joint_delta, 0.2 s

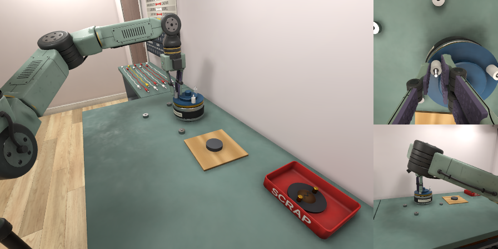R joints -52 110 86 82 71 97 -104, 781 87 117, 0 0 -100, 95 -30 0, 15. Torso joints 585. Base. Camera 319 -465 403, 58 61 -54, 71 -70 -4

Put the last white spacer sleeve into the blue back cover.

R500500500500500500500511 B500500500
